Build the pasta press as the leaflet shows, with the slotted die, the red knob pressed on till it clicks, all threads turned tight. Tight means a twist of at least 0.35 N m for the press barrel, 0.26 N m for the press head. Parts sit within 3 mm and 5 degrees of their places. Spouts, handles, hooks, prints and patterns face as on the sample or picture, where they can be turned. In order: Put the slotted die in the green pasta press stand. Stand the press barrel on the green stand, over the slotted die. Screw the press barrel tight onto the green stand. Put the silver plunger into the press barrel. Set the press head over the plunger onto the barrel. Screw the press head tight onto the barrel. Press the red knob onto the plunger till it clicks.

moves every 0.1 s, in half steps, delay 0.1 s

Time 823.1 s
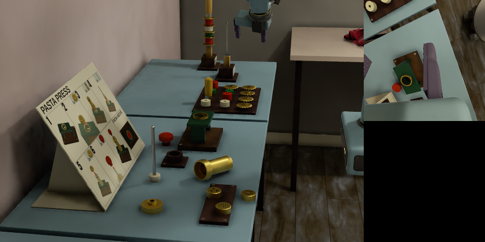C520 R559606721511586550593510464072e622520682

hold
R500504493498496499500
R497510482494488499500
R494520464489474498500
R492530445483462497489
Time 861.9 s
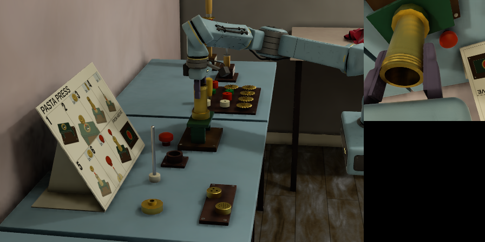C520 R508643694499600499466499406041e570612744

R500500500500502500490
R500500500500504500490
R496500502500520500500
R493500503500544500500e499482497
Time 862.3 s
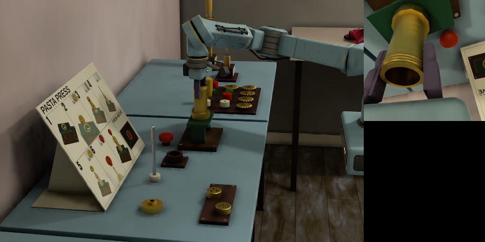C520 R508643694499600499465499406041e570612744

R490502508498576499500
R488502511498598499500e508458503
R489502517498612499500e508456503
R491502518498614499500e512452503
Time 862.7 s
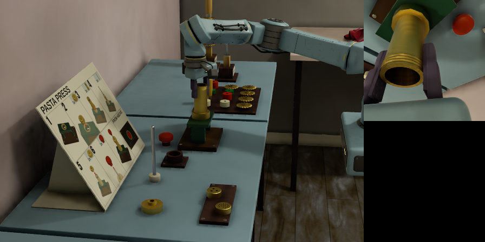C520 R506643695499600500423499436041e571605744

R496502518498614499500e513448501
R500502519498612499500e516446501
R504502519498612499500e518448502
R508502517500616500500e519448500
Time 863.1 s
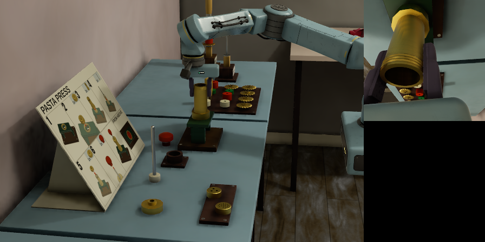C520 R505643700499600500401499516041e573594744

R511500516500616500500e521444497
R517500515500618500500e521440492
R520500513500616500500e524440492
R524500508500618500500e523438486
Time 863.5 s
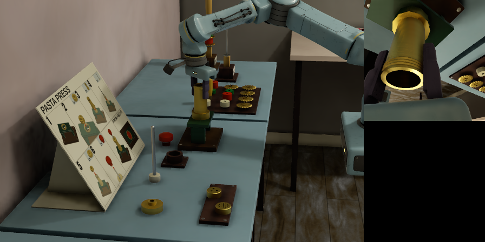C520 R506643702499600499446500584041e577582743

R524498503500614500500e521440482
R520498498500608500500e518442476
R517498496500594500500e513450472
R516498493500582500500e508456472
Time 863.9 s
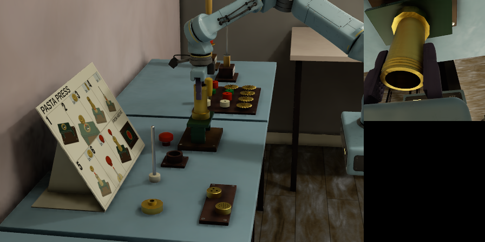C520 R511644703499600499525501597042e581570739

R511498493500574500500e506462471
R511498490500572500500e506466471
R508498491500556500500
R507498493500538500500
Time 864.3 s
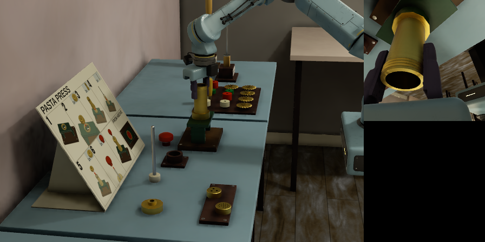C520 R513644702499600499573501568041e583562733

R503496495500522500500
hold
hold
R501498498500510500500
